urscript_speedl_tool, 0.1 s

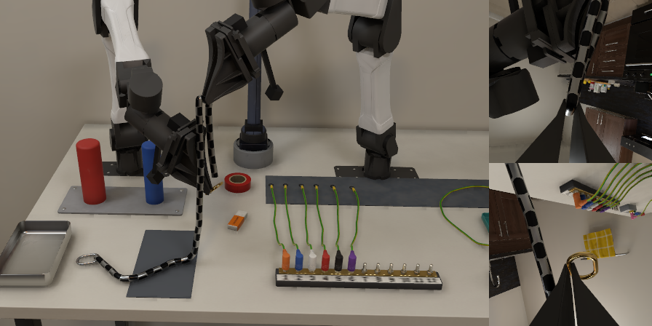R -65 558 927, 77 42 -49, 55 -2 84, 4. L -55 385 941, -78 46 -43, 48 -1 -88, 10. Camera 710, 0 48 88, 100 -1 0

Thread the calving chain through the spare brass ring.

speedl(in_tool([0.000, 0.000, 0.000, 0.00, 0.00, 0.00]), a=5) # right
rq_move(255) # right
speedl(in_tool([0.045, -0.002, 0.017, 0.00, 0.00, 0.00]), a=5) # left
rq_move(255) # left
